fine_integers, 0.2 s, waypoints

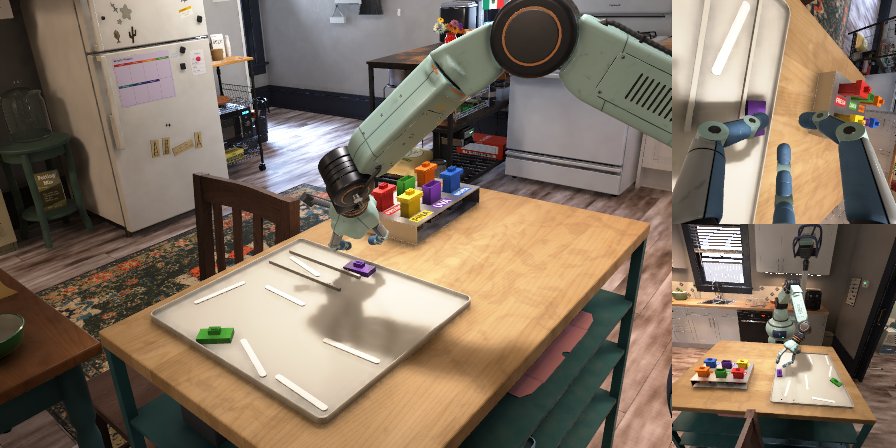R 664 52 88, 41 -54 -73, -29 -84 46, 41, tips 0 -28 146, 24 14 147, -25 14 147. Base. Camera -38 828 574, 64 -65 -40, -73 -68 -6
66396,5153,8806,25013,-2282,6669,4053,0,-2825,14650,2437,1391,14683,-2474,1412,14700,0,0,0

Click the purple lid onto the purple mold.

66476,5202,8666,23164,-6862,6248,4025,0,-2832,14649,2448,1392,14678,-2480,1410,14695,-14,7,0
